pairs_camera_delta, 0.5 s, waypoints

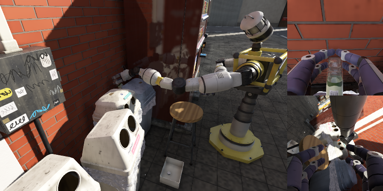R 607 -73 1549, -82 32 -48, -31 -95 -10, 85, tips 30 -56 235, 29 55 235, -29 55 235, -29 -55 235. L -326 -188 1783, -80 21 56, 44 -44 79, 0, tips 29 13 233, 29 -12 233, -29 -39 235, -29 39 235. Camera 1440, -1 -87 -48

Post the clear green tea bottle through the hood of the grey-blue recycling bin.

R: position x=+0 y=+0 z=+0 grip=+1 index index_x=+0 index_y=+0 index_z=+0 middle middle_x=+0 middle_y=+1 middle_z=+0 ring ring_x=+0 ring_y=-1 ring_z=+0 | L: position x=+28 y=+34 z=+5 rotation rx=-6.4 ry=+6.2 rz=-11.4 thumb thumb_x=+0 thumb_y=-11 thumb_z=-4 index index_x=+0 index_y=+15 index_z=-6 middle middle_x=+0 middle_y=+19 middle_z=-5 ring ring_x=+0 ring_y=-19 ring_z=-5
